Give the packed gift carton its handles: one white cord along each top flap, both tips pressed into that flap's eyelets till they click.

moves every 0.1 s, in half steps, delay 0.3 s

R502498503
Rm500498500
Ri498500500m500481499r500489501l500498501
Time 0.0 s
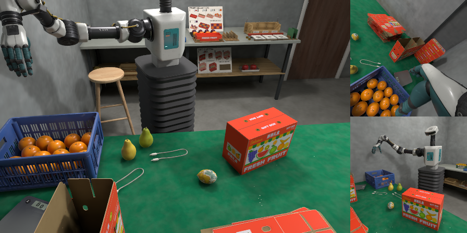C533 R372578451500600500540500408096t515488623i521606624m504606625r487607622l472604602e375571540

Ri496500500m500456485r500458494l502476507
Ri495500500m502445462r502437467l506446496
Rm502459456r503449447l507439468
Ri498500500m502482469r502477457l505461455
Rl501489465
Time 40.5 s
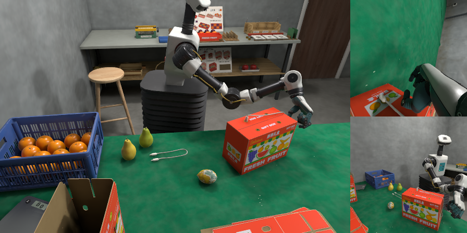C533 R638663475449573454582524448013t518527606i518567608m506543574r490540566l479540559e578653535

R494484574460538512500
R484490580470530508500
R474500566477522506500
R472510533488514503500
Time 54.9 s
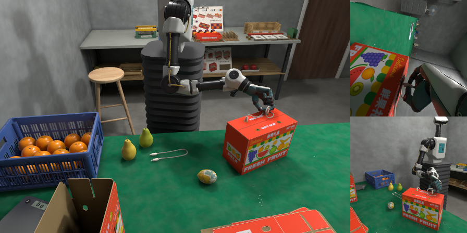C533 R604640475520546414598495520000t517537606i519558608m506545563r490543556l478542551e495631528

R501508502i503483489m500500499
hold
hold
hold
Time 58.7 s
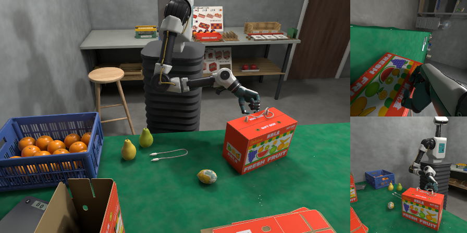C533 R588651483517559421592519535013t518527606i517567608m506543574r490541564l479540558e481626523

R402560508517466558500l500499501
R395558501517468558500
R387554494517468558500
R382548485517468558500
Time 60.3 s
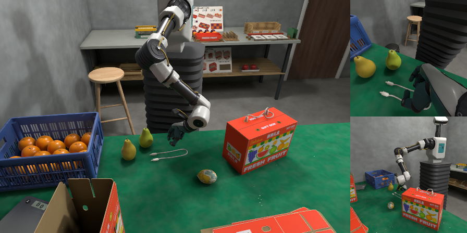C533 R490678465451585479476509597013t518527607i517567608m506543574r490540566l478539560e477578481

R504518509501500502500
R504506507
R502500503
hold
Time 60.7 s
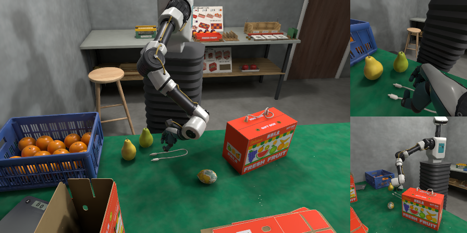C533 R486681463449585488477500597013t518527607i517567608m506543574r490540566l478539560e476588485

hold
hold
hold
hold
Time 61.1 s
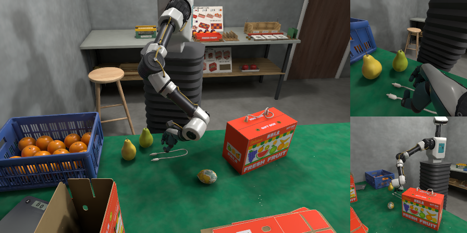C533 R486683464449585488477500597013t518527607i517567608m506543574r490540566l478539560e476591487

R501494502
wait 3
R493510504
R484526506
R478538507
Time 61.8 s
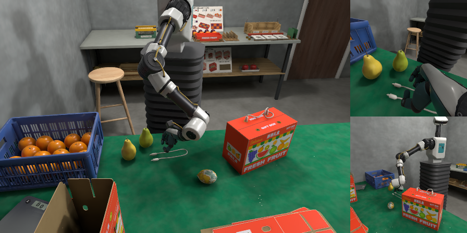C533 R486682464449585488477500597013t518527607i517567608m506543574r490540566l478539560e476591487

R477542508498500501500
R483538507
R491528504
R497518502
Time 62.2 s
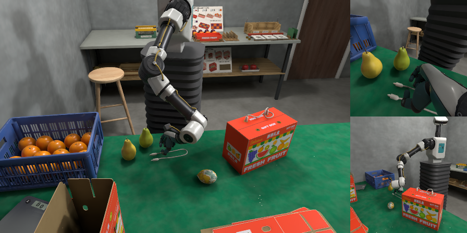C533 R482689465449585488477500597013t518527607i517567608m506543574r490540566l478539560e476599492

R498510501
hold
R501500502500500500500
hold
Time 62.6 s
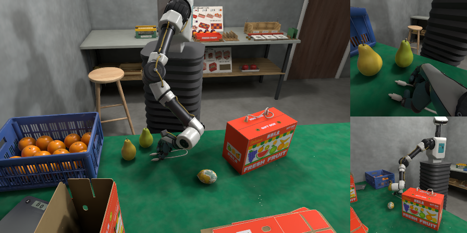C533 R480696465448585488477500597013t518527606i517567608m506543574r490540566l478539560e478605496

Rt499500500
R498500501t500505500i501494500
R487498499t500507500i501490500
R476496497t500504499i500497499
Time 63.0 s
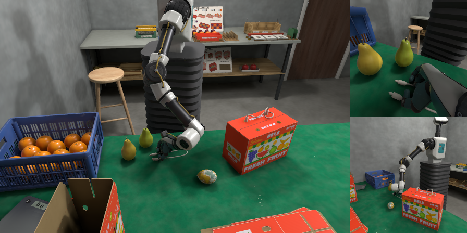C533 R480696465448585488477500597013t518527606i517567608m506543574r490540566l478539560e478605496

R476496497t501510496i501493495m500500498r500500498l501501498
R482498498t502516493i503488492m500500497r500500497
R491500501t502516492i503486492m500500497l501501497
Rt501510496i501492497m500500497r500500497
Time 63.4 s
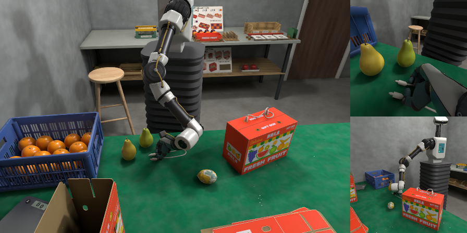C533 R477696464449585488477500597005t518532605i518561607m507543574r490540566l478539560e477604495

Rt501510495i501491496m500500497r500500497l500500498
Rt501511495i502490496m500500497l500500498
Rt501512493i501488494m500500497r500500497l500500498
Rt500511495i499490496m500500497l500501498
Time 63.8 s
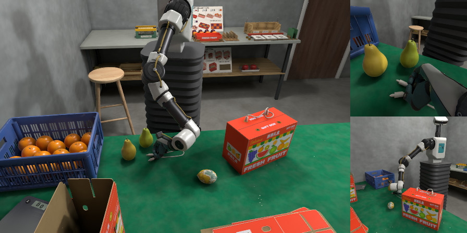C533 R475696464448585488477500597000t518540603i519555604m507543570r491540562l479540557e476604495

Rt501509496i501491497m500500497r500500497l500501498
Rt501506497i501493498m500500497l500501498
Rt501504499i501495499r499501498l500501498
Rt499503499i498497500m500501498l500501498
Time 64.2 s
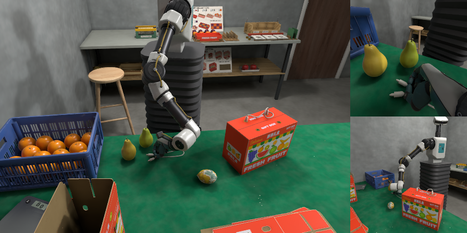C533 R475696464448585488477500597000t518541604i519555605m507543567r491540560l479540554e477604495

Rt500501500i500498501
Ri500499501m500501500r500502500
Rt500501500m500500502r500501501l501499501
Ri499500501m500500504r500501502l501499503
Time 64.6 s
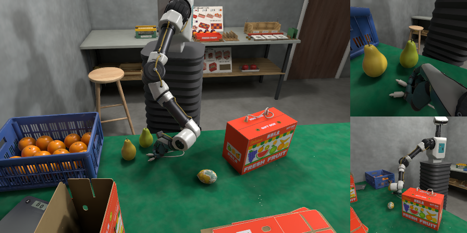C533 R475695464448585488477500597000t518540605i520554606m507544563r490541557l478542551e477604495

Rt500500501r500500502l500500501
R501494502t500497501i499503501m500500504r500500502l500500502
R504490502500502500500t500492502i499509501m500499505r500500502l500500503
R504492502500504500500t500488503i499512501m500501504r500497504l501498506
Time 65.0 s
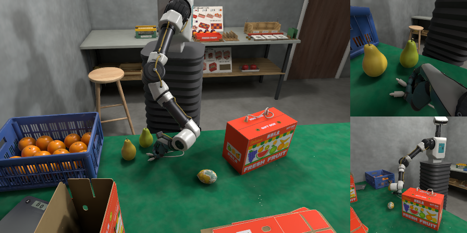C533 R475696464448585488477500597000t518540605i519554607m507544566r490542559l479541553e476604495

R503494501500508500500i499509500m500501503r500498504
R500494500500514500500t499494501m500500504r500498503
R494494499498516501500t499497499r500500502
R489496498498516501500r500500502l500500501
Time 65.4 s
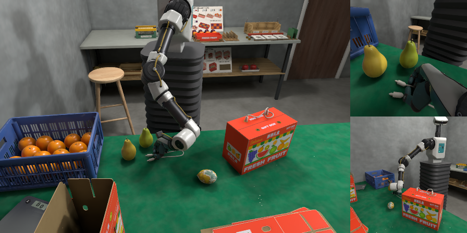C533 R475695464448585489478500598004t518533607i518561608m507544571r490541561l479541556e476603495

R485496496500514500500t500499498
R486496497500510500500r500501501
R490496499500506500500
R494494502
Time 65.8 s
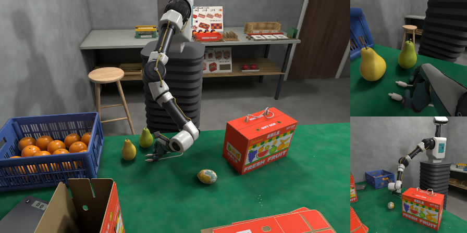C533 R473695463447585495490500600012t517528607i518566607m507544574r490540565l479539559e478603494

hold
Rt500500501
hold
hold
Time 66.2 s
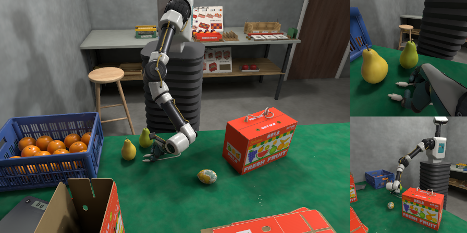C533 R471695462447585497494500600013t517527605i518566607m507544574r490540566l479539560e478603494

hold
hold
R502494503509498496500i500501500
R502490503519496489500
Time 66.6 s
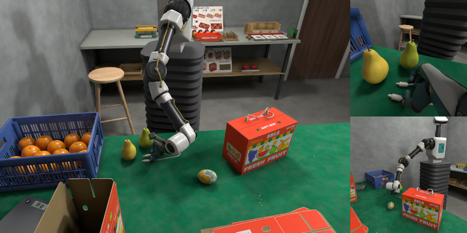C533 R471695462447585497494500600012t517527606i518566607m507544574r490540566l479539560e478603494

R504490502524492489500
R507490500524490489500t500499500
R514492500515486490500
R517494496506480491500
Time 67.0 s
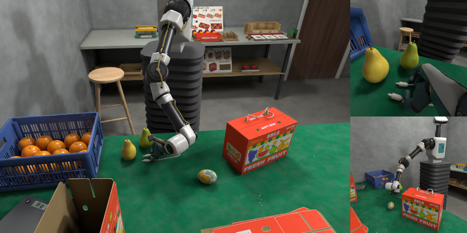C533 R471695463450587502492493599013t517527606i518567608m507544575r490540566l479539560e481604494

R515494490501476494500t499499500
R514494486499474496500
R513494484501474497500
R511494483500476500500t499499501
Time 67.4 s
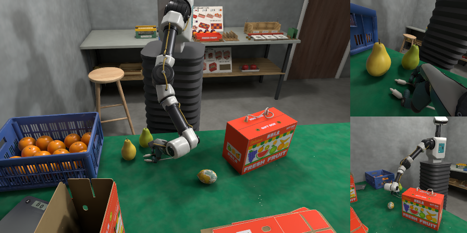C533 R474694462456590508481483597013t518527606i518567608m507544575r490540566l479539560e487607494

R507490488496482501500t499499501
R502484496492488498500
R503476498488492501500
R511472495484494506500
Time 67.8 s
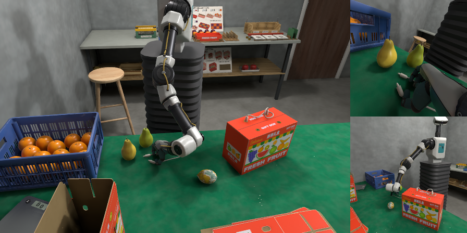C533 R477694457458591499461483591013t518527606i518567608m507544575r490540566l479539560e487607495

R516474494483494507500t500501500
R517480493483494507500
R516482492483494507500
R514486493484496506500
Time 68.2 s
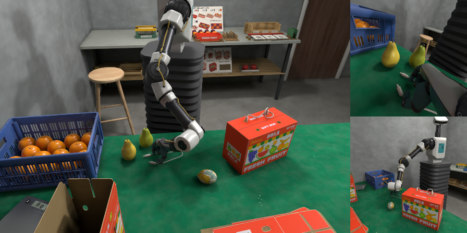C533 R478691455457590489456490589014t517526607i518567608m507544575r490540566l479539560e480602493

R509490496491498504500
hold
hold
hold
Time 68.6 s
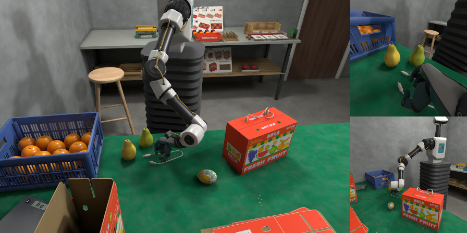C533 R481687452454585475453500588013t517527607i518567608m507544575r490540566l479539560e478600492

R482510491499504498500
R468526481501506497500
R477530487502504496500
R494524499502502496500
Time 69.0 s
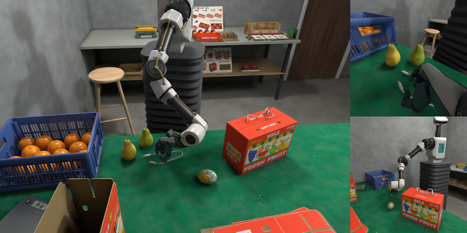C533 R480688451453585475454500589013t517527607i518567608m507544575r490540566l479539560e478601492

R501514502501498497500
R501508502500496500500
R498500497500492500500
R494496492500490500500
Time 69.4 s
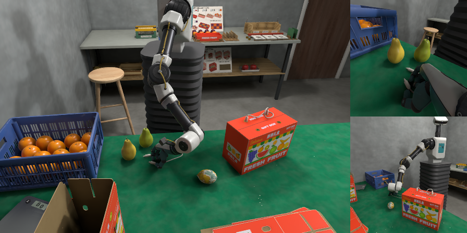C533 R476694449455587478456500590013t517527607i518567608m507544575r490540566l479539560e483606495

R491494487498488501500
R494496487498488501500
R498496489500488500500
R501494490500490500500
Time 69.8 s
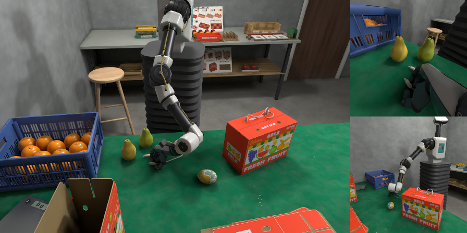C533 R475695447457586475449500586013t517527607i518567608m507544575r490540566l479539560e484608496

R500494493
hold
hold
hold
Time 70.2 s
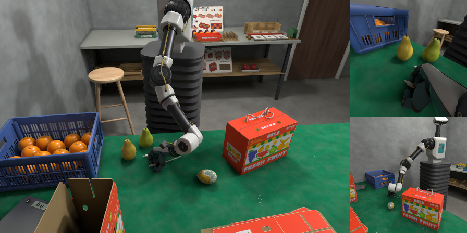C533 R475695444458586472444500583013t517527607i518567608m507544575r490540566l479539560e484608496

R503494505500506500500
R504496507498512501500
R507498507498516501500
R507498507498516501500
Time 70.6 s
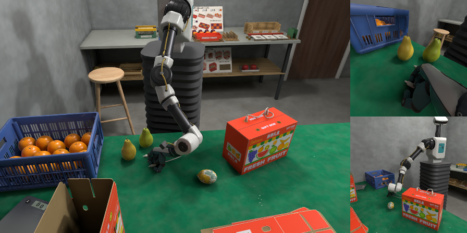C533 R475695444458586473445500584013t517527607i518567608m507544575r490540566l479539560e486609496

R506498508498512501500
R504500509499508503500
Rt499499500
hold
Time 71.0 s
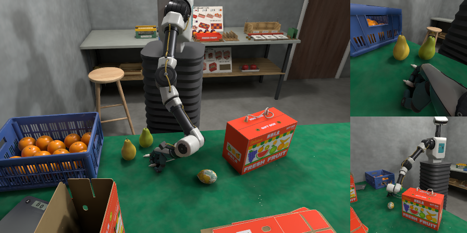C533 R476696444454586476454501589013t518527606i518567607m507544575r490540566l479539560e491610496

Rt498499500i499501501
hold
Rt499505500i500495501
R502500506t499506500i500498500
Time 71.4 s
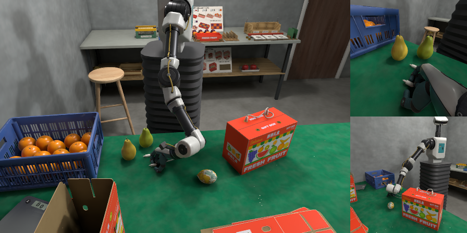C533 R476696445453585477456500590013t519527606i518566607m507544575r490540566l479539560e494611497

Rt500510496i502491496m500500497r500500498l500500498
Rt501515493i503486492r500500497
Rt501515493i503485493m500500497l501500497
Rt501512495m500500497r500500497
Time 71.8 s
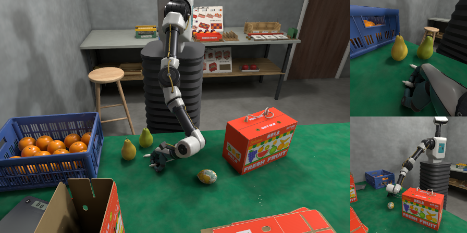C533 R476696445453585477456500590006t518532605i518563606m507544574r490540565l479539559e495611497

Rt501512494i501488494m500500497r500500497l501501497
Rt501513493i501486493m500500497
Rt501514493i502485493m500500497r500500497l500500498
Rm500500497l500500498
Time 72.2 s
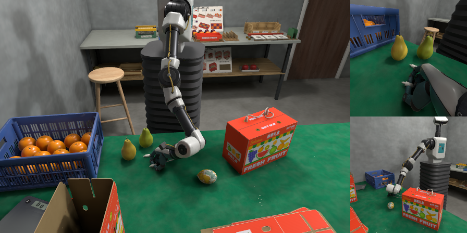C533 R476696445453586478456499590000t518537604i520559605m507544570r490540562l479540556e495611497

hold
Rt501514492i503485492m500500498r500500498l500500498
R502496503t501510495i502489495m500500501r500501500l501500500
R502494503t499500500i500498499m500500505r500501503l501498502
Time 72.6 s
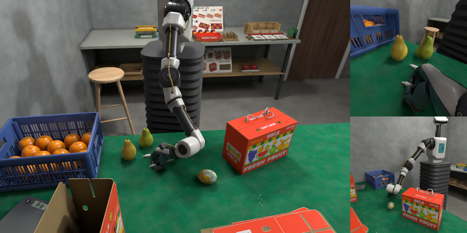C533 R476696445453585477456500590000t518538605i518558606m507544566r490540559l479540554e495611497

R501492502t499493503i499504501m500499508r500500504l500499506
R502490503t499492503i499505501m499500506
R506490506t500492503i499505502m499499503r500500502
R508492509t500495500i500502501m500501502r500500502l500500502
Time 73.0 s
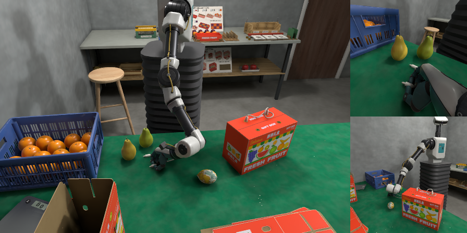C533 R476696445453585477456500590000t518537605i518559606m507543569r490541560l479539554e494611497

R507498507t500497499
R502502506t500500499r500500502
R502500506t500501500r500500502
Rt500502499i500498499
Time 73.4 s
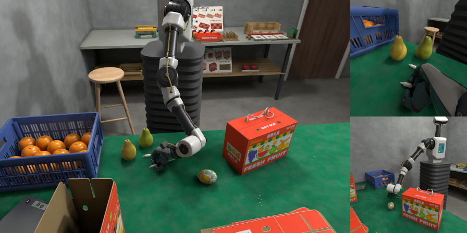C533 R477696445453585477456500590010t518528607i518564608m506543574r490540564l478539559e493610497

Rt499505498i500495498m500500497r500500499l501501498
Rt500507497i501493497r500500497
Rm500500497l501500497
Rt500502500i500498500m500500497r500500497l501500497
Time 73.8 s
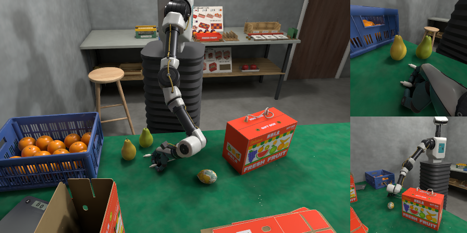C533 R477696445453585477456500590008t518530605i518562607m507544574r490540565l479539559e494611497

Rt500500501i500500501m500500497r500500497
Rt500505499i501495499m500500497l500500498
R502498503t501512495i502489495m500500497r500501497l500500498
Rt502516492i503485492m500500497l500500498
